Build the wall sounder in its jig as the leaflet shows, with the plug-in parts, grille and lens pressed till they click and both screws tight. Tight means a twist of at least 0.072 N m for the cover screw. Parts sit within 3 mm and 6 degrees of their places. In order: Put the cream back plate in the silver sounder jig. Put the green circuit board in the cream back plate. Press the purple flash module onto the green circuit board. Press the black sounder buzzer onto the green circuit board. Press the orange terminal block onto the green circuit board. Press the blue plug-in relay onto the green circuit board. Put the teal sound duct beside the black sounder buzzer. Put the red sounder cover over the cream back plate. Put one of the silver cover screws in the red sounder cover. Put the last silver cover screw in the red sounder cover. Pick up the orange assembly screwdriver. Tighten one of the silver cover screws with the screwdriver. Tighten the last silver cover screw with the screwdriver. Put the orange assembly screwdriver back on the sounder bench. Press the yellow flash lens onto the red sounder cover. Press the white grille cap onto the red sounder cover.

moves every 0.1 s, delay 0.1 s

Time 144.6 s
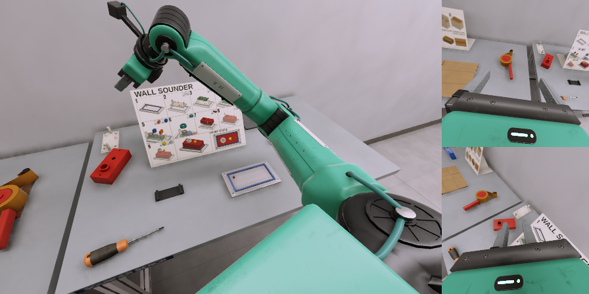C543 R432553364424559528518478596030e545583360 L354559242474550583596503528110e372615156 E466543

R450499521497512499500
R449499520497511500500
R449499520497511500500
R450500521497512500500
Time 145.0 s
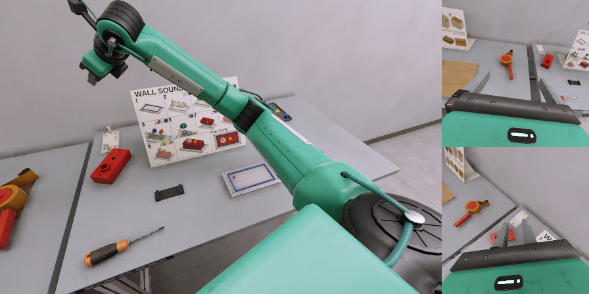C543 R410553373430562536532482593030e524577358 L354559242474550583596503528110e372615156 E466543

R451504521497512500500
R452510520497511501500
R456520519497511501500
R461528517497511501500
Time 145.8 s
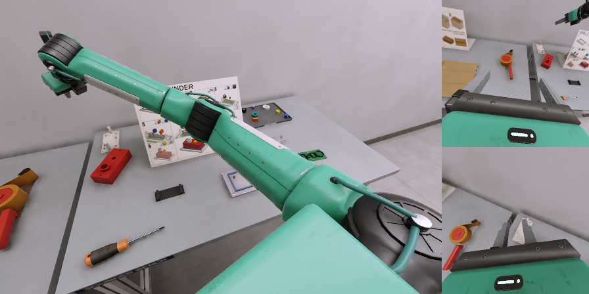C543 R377574387444567549560492579030e493571343 L354559242474550583596503528110e372615156 E466543

R501557501497509501500e499522496
R503556501497509501500e500518497
R503556500496509501500e499516496
R503555500496509501500e498511496
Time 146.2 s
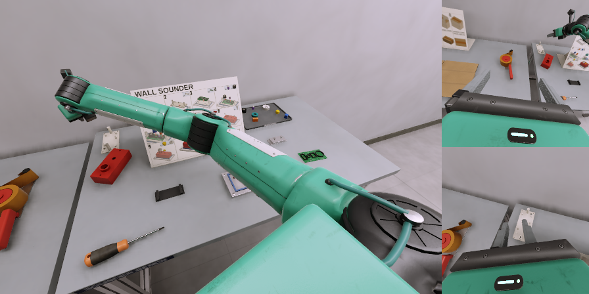C543 R376599387451569553571496571030e493580341 L354559242474550583596503528110e372615156 E466543

R503552499497508501500e496513494
R503547499498506501500e495512494
R502536499498504501500e495507495
R502524500499503500500e495503495
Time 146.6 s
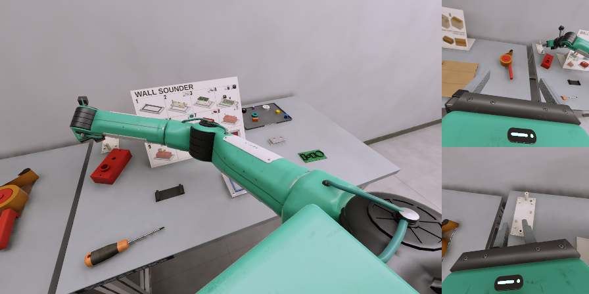C543 R376620387456570556578499563030e493585340 L354560242474550583596503528110e372615156 E466543

R502511500499502500500
hold
hold
R502499499
hold
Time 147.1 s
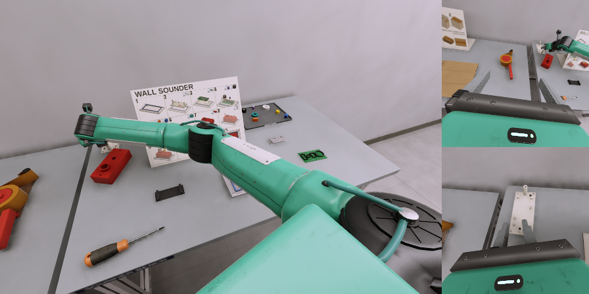C543 R377625387457571556579500561030e492586339 L354559242474550583596503528110e372615156 E466543

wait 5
R503498499
R503497499
hold
hold
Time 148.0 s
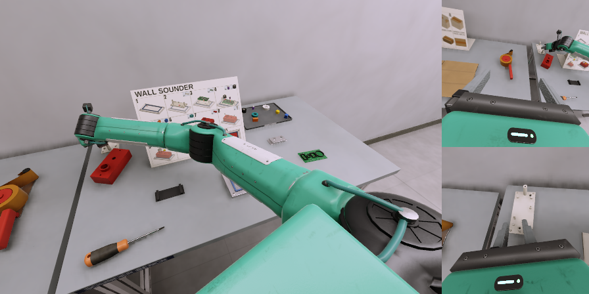C543 R377625387457571556579500561030e493586339 L354559242474550583596503528110e372615156 E466543

hold
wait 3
R502508504500501500494
R503516507
R503518506500501501500
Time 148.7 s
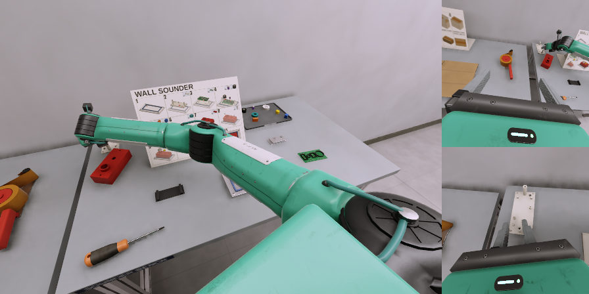C543 R377626388457571556580500561023e492587339 L354559242474550583596503528110e372615156 E466543

R502514502
R502513499
R501513499
R501508500
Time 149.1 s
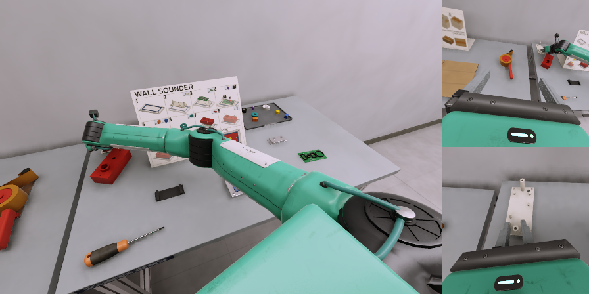C543 R377633390457571557580501560024e492590338 L354559242474550583596503528110e372615156 E466543

hold
hold
R502498499500500500476
hold
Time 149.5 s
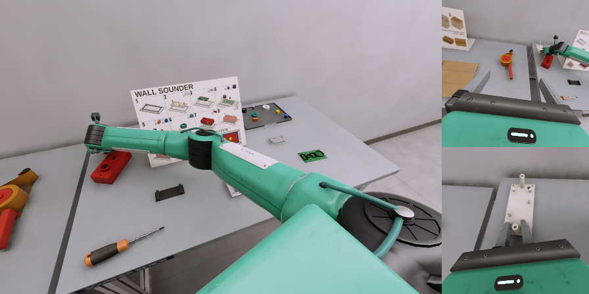C543 R377636390457571557580501560024e492591337 L354559242474550583596503528110e372615156 E466543

hold
hold
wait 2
R501491499
R502481499500499500500
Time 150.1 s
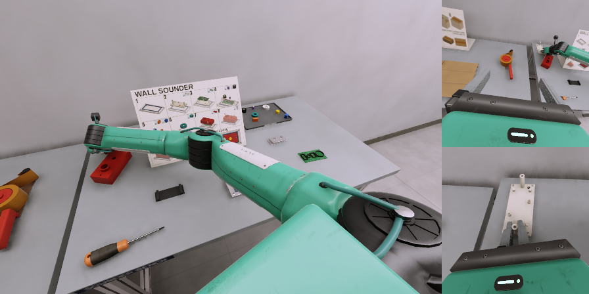C543 R377636390458571557580500560011e492591337 L354559242474550583596503528110e372615156 E466543

R504467496500496500500
R507457493500494500500
R510450489500493500500
R512447487500492500500
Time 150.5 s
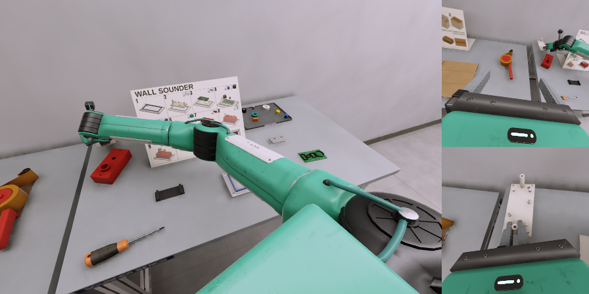C543 R379621388454571554576500565011e495586341 L354559242474550583596503528110e372615156 E466543

R513446485500491500500
R513446485500490500500
R513447485500490500500
R515448485500490500500
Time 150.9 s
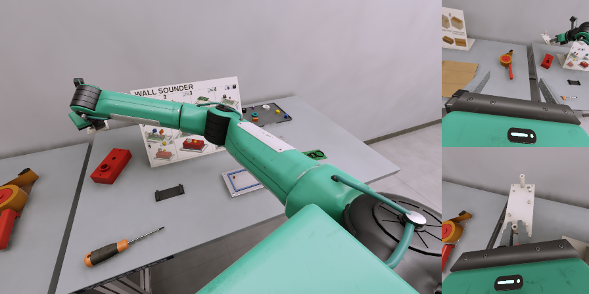C543 R384599382447571547567500574011e503578349 L354559242474550583596503528110e372615156 E466543

R520450484500490500500
R526452483500489500500
R533459483500489500500
R540465484500489500500
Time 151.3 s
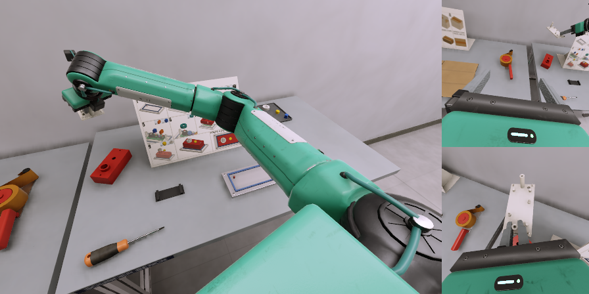C543 R392579375441571539555500584011e512570354 L354559242474550583596503528110e372615156 E466543

R547475484499489500500
R551483485499489500500
R554492486499488500500
R555499488500488500500
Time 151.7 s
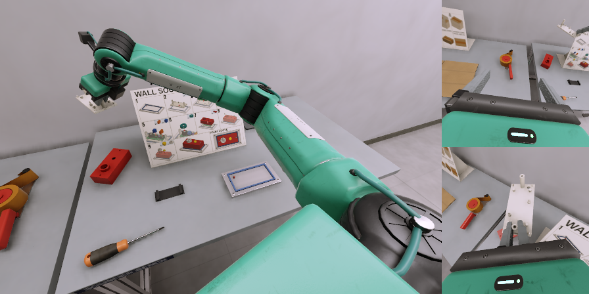C543 R411569368435570529541500591011e529569360 L354559242474550583596503528110e372615156 E466543

R556503488500488499500
R556504488499488499500
R556505488499488500500
R556505489499488500500
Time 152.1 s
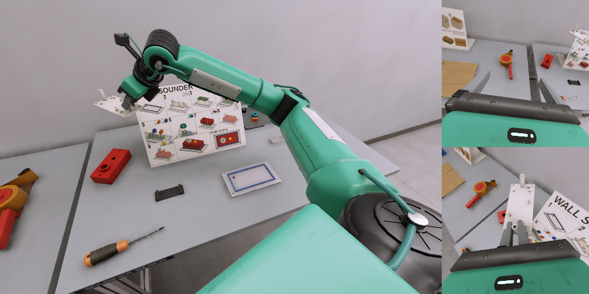C543 R434570364431571517524500597011e551573362 L354559242474550583596503528110e372615156 E466543

R556505489500488500500
R556505489500488500500
R556505488499488500500
R556504488499489500500
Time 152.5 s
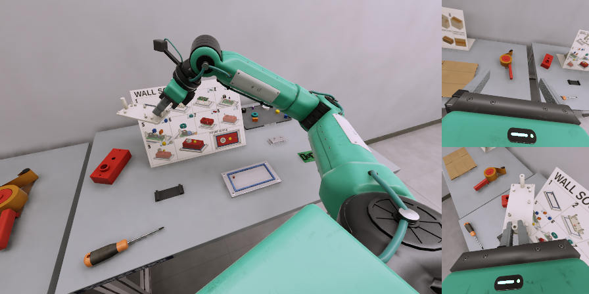C543 R457573359429571505507500600011e575576359 L354559242474550583596503528110e372615156 E466543

R556504489499489500500
R556505489500488500500
R556506489500488500500
R556506489499489500500
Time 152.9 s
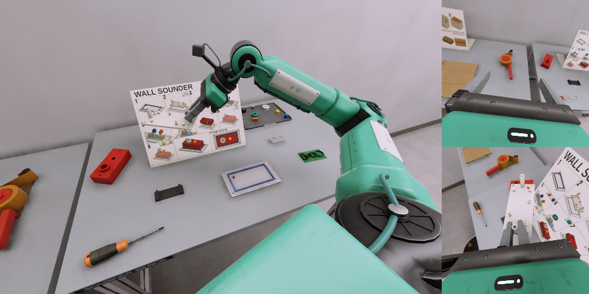C543 R480575355429571494490500600011e599576350 L354559242474550583596503528110e371615156 E466543

R556509491499489500500
R556512493500489500500
R554518497500489500500
R551523500499489500500
